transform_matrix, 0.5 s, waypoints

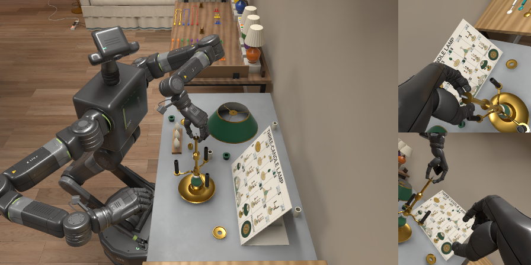R 323 -374 340, 36 54 -76, 42 64 65, 28, tips 15 17 124, 15 76 126, 7 44 74, -10 41 66, -21 39 59. L 372 -35 339, 0 0 -100, -99 13 0, 21, tips 15 -29 124, 24 -65 125, 6 -66 125, -10 -43 56, -22 -42 51. Base. Camera 681 -864 1197, -24 69 -69, 94 33 0
right matrix: -0.836 0.418 0.357 0.323 0.549 0.636 0.542 -0.374 0.000 0.649 -0.761 0.340; gripper: 0.028; thumb: 0.015 0.017 0.124; index: 0.015 0.076 0.126; middle: 0.007 0.044 0.074; ring: -0.010 0.041 0.066; little: -0.021 0.039 0.059
left matrix: -0.132 -0.991 -0.004 0.372 -0.991 0.131 0.005 -0.035 -0.004 0.005 -1.000 0.339; gripper: 0.021; thumb: 0.015 -0.029 0.124; index: 0.024 -0.065 0.125; middle: 0.006 -0.066 0.125; ring: -0.010 -0.043 0.056; little: -0.022 -0.042 0.051
base: 0.000 0.000 0.000

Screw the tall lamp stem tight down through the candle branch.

right matrix: -0.836 0.418 0.357 0.323 0.549 0.636 0.542 -0.374 -0.001 0.649 -0.761 0.340; gripper: 0.027; middle: 0.007 0.043 0.073
left matrix: 0.121 -0.993 -0.001 0.373 -0.993 -0.121 0.012 -0.035 -0.012 0.000 -1.000 0.340; thumb: 0.016 -0.029 0.124; index: 0.023 -0.064 0.125; middle: 0.006 -0.065 0.124; little: -0.021 -0.041 0.052
